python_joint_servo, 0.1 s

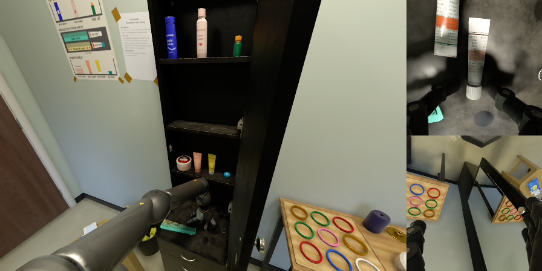R joints 27 121 37 135 -71 68 51, 279 -243 656, 21 31 -93, -44 87 20, 126, tips 0 -75 145, 23 74 147, 0 74 147, -23 74 147. L joints 64 11 -91 34 -63 -6 -163, 630 163 19, 2 -6 -100, -8 -100 6, 35, tips 0 27 145, 23 -102 129, 0 -26 146, -23 -103 129. Torso joints 690. Base. Head 17 25. Camera 142 26 847, 86 27 -43, 30 -95 0
right.servo_j([0.473, 2.115, 0.643, 2.348, -1.240, 1.179, 0.889])
right.gripper.move(0.126)
right.move_thumb(0.000, -0.075, 0.145)
right.move_index(0.023, 0.074, 0.147)
right.move_middle(0.000, 0.074, 0.147)
right.move_ring(-0.023, 0.074, 0.147)
left.servo_j([1.121, 0.188, -1.596, 0.588, -1.099, -0.105, -2.852])
left.gripper.move(0.035)
left.move_thumb(0.000, 0.027, 0.145)
left.move_index(0.023, -0.102, 0.129)
left.move_middle(0.000, -0.026, 0.146)
left.move_ring(-0.023, -0.103, 0.129)
torso.move(0.690)
base.move(0.000, 0.000, 0.000)
head.move(0.302, 0.437)

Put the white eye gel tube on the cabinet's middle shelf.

left.servo_j([1.121, 0.188, -1.596, 0.587, -1.097, -0.103, -2.853])
left.gripper.move(0.032)
left.move_thumb(0.000, 0.024, 0.145)
left.move_middle(0.000, -0.023, 0.146)
left.move_ring(-0.023, -0.102, 0.129)
